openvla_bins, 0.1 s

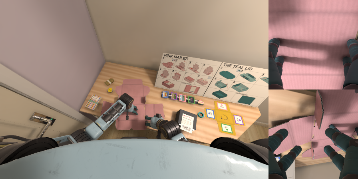R 113 202 663, -23 9 97, -97 -5 -23, 63, tips 18 -51 131, 19 28 131, -19 28 131, -19 -31 132. L -46 175 779, 0 50 87, -100 -1 1, 112, tips 19 67 131, 19 -66 131, -19 -66 131, -19 66 131. Base. Head 0 60. Camera 775, 0 -50 -86

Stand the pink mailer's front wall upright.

124 130 129 133 131 127 134 128 128 128 128 128 128 128 128 128 128 128 128 128 128 128 128 128 128 231 128 128 128 128 128 128 128 127 129 128 128 128 128 128 128 128 128
